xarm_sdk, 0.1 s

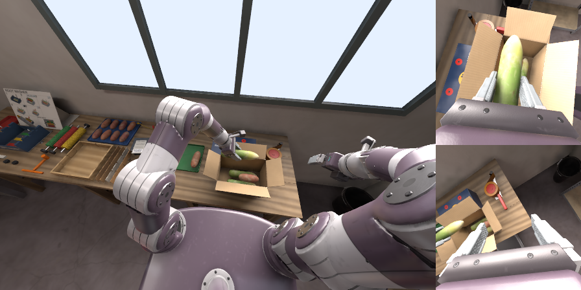R 332 -355 421, 45 -8 -89, -34 -93 -9, 94. L 448 -37 274, 11 -53 -84, -99 -4 -10, 49. Base. Head 8 53. Camera 16 9 906, 60 8 -80, 14 -99 0
right.set_servo_cartesian([331.5, -354.5, 421.0, -174.3, -26.6, -22.7])
right.set_gripper_position(850)
left.set_servo_cartesian([447.8, -36.7, 274.1, -173.4, -32.4, -91.0])
left.set_gripper_position(439)
base.move(0.0, 0.0, 0.0)
head.move(7.9, 52.7)

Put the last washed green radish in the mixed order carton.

right.set_servo_cartesian([331.4, -354.6, 421.1, -174.2, -26.7, -22.7])
left.set_servo_cartesian([443.7, -54.6, 276.0, -174.0, -32.9, -93.2])
left.set_gripper_position(348)
base.move(-0.1, -0.1, 0.0)
